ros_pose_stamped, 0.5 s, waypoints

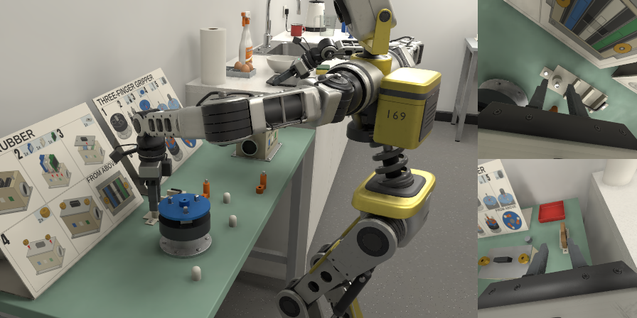R 471 -286 205, 75 32 -58, 39 -92 0, 37. L 398 440 46, 0 0 -100, 57 -82 0, 36. Base. Camera -350 1177 603, 51 -76 -39, -83 -56 1
right_pose: {position: {x: 0.4709, y: -0.2863, z: 0.2050}, orientation: {x: -0.870, y: -0.175, z: -0.451, w: 0.093}}
right_gripper: {position: 0.0374}
left_pose: {position: {x: 0.3978, y: 0.4403, z: 0.0458}, orientation: {x: 0.954, y: 0.300, z: -0.001, w: 0.001}}
left_gripper: {position: 0.0363}
base: {forward: 0.0000, left: 0.0000, turn_left: 0.000}

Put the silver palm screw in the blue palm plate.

left_pose: {position: {x: 0.3977, y: 0.4403, z: 0.0410}, orientation: {x: 0.955, y: 0.296, z: -0.001, w: 0.001}}
left_gripper: {position: 0.0003}
base: {forward: -0.0001, left: 0.0000, turn_left: 0.000}
